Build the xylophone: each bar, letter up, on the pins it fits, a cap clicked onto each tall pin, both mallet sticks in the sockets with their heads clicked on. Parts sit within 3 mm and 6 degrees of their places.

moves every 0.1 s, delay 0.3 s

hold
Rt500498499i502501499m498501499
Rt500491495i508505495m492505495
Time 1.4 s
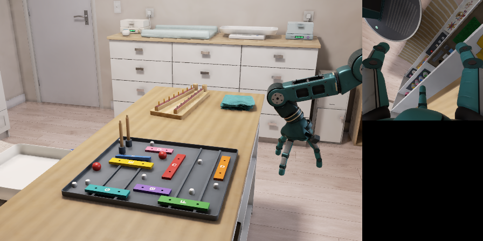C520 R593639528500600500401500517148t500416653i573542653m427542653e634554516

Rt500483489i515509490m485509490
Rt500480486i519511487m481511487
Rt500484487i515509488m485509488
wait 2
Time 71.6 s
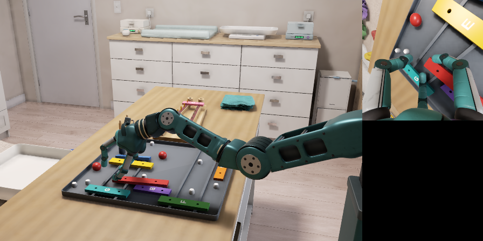C520 R449631501450587506585550483048t500467653i528516652m472516653e547600459

R500507500t500513500i490494500m511494500
Rt500512500i490494500m510494500
Rt500502499i497498499m504498498
Rt500501498i495497497m507496496
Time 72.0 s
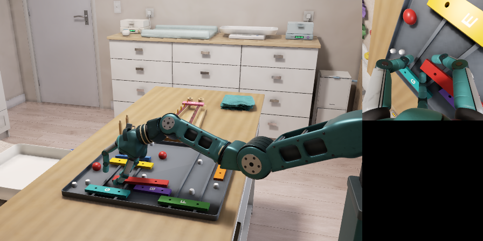C520 R449635501450586503585550481042t500471653i526515652m474515653e548600459

Rt500500498i494497496
hold
hold
R500500500
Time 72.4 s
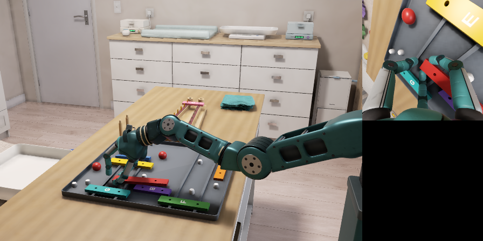C520 R449636501449586503584550481030t500479652i522513653m479512653e548601459

hold
R500497500
R501493500501500500500
R501488499
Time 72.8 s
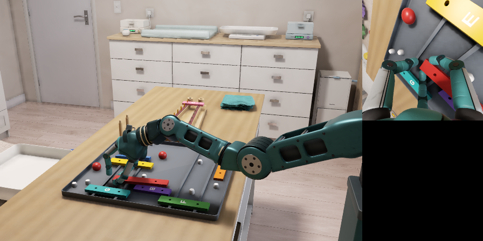C520 R449636501450586503585550481029t500480651i522513652m479512653e548601459

R502485499501500499500
R504481499502500499500
R506478499
R507478498502500500500
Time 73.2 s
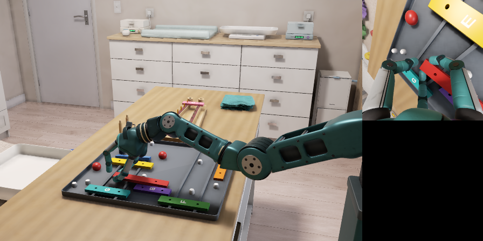C520 R450633501450586504585550482029t500480651i522513652m480512653e548601459

R509478498502500500500
R509481498502500500500
R508484499
R507488499501500499500
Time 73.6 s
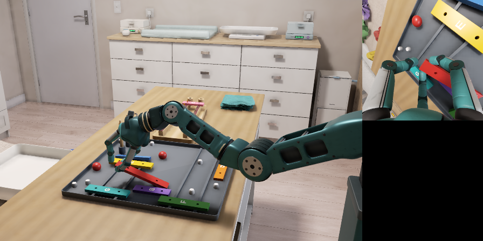C520 R452624500450586507585550483029t500480651i522513652m480512653e548602458

R505492499
R503495499
hold
R501499500
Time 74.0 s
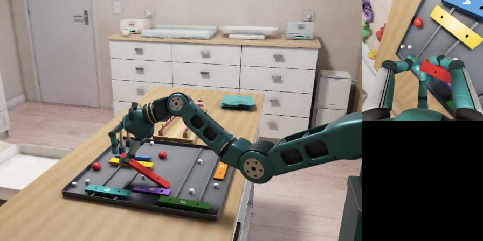C520 R456617500451587509585550484029t500480651i522513652m480512653e549603458

hold
hold
hold
hold
hold
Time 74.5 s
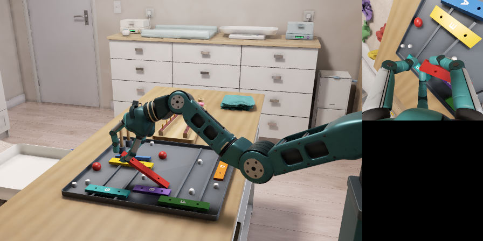C520 R456616499451587509585550484029t500480651i522513652m480512653e549603458

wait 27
R502497500
R504494499
R507491499
R509490499
R512488498500501500500
R514486498
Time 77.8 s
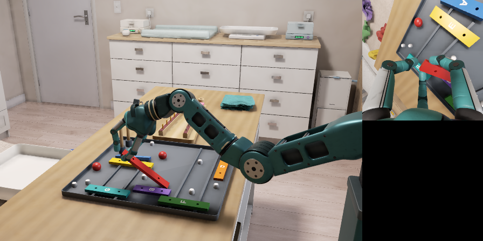C520 R457615499451587509585550484029t500480651i522513652m480512653e550603458

R517484497500501500500
R520483497500501500500
R522483496500502500500
R523484496
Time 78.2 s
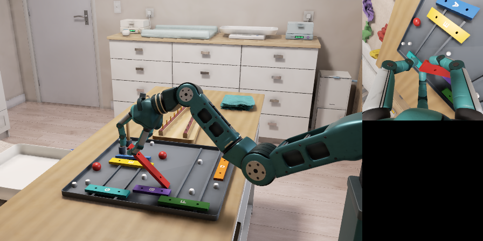C520 R463609498451586509585550484029t500480651i522513652m480512653e551605458

R523484496500501499500
R523486498500501499500
R517490508500502500500
R510494520500502500500
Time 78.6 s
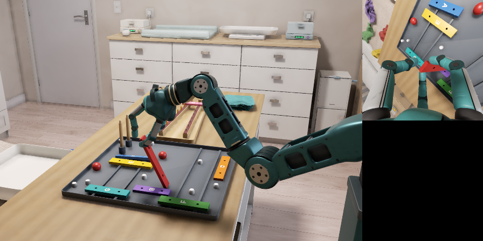C520 R472602497451586511584551482029t500480651i522513652m480512653e553607459

R504497528
R501498529499501499500
R501498529500502500500
R501498528500502500500
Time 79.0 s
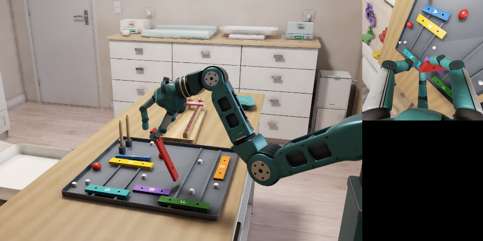C520 R479598502451586512584550480029t500480651i522513652m480512653e555607462

R501499526500502500500
R501498525
R501499522
R501498519
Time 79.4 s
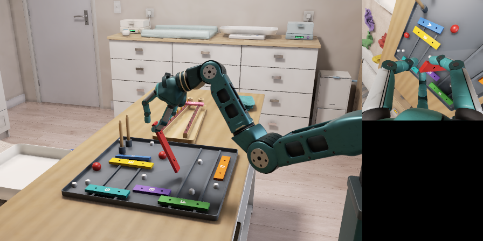C520 R479598514452587512584550477029t500480651i522513652m480512653e556602468

R501499515500501500500
R500499512
R500500509
R500499505
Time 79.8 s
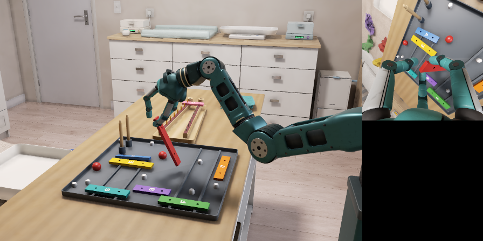C520 R479597523452587513584550477029t500480651i522513652m480512653e557597473

R500499503
hold
hold
hold
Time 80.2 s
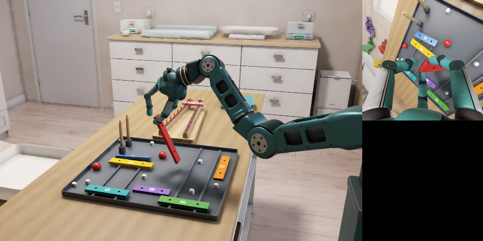C520 R480597527452587513583550476029t500480651i522513652m480512653e558595475

hold
hold
hold
hold
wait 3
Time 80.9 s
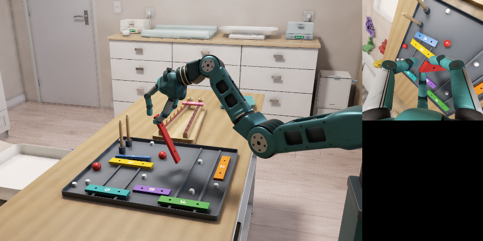C520 R479597527452587513583550476029t500480651i522513652m480512653e558594475

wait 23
R501499500501500502500
R502499501502500505500
R503500501502500507500
R504501501502500508500
R505501501503500510500
R506502500503500512500
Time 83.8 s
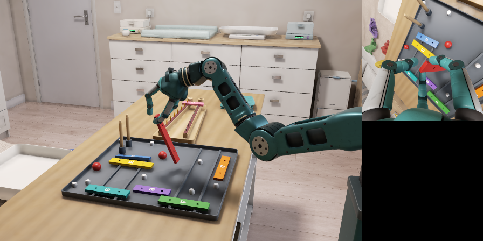C520 R480597527448584515581554477029t500480651i522513652m480512653e559596475

R508503500504500514500
R509503500504500515500
R510503499504500516500
R510504499504500516500
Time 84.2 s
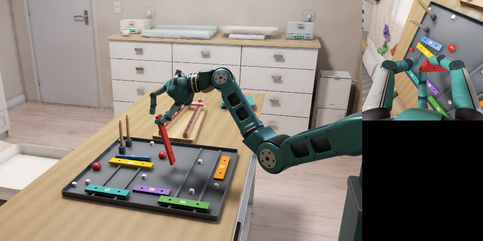C520 R482597527435574518571567480029t500480651i522513652m480512653e564605473

R510505499504500515500
R510504498504500515500
R511505498505500515500
R512507498504500515500
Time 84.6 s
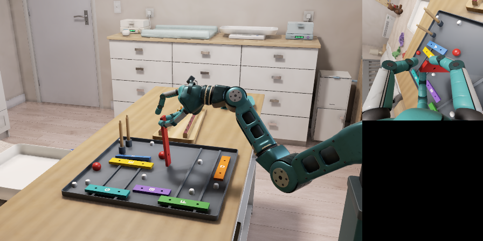C520 R485598527420556523553583484029t500480651i522513652m480512653e572616467

R515508497503500512500
R518508496502500507500
R520508495500500501500
R521509494499500497500
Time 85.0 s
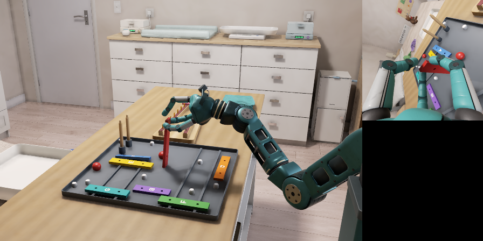C520 R490600526410535526534594490029t500480651i522513652m480512652e580624461

R520508494498499493500
R519509494497499491500
R519509494497500490500
R519511493497500489500
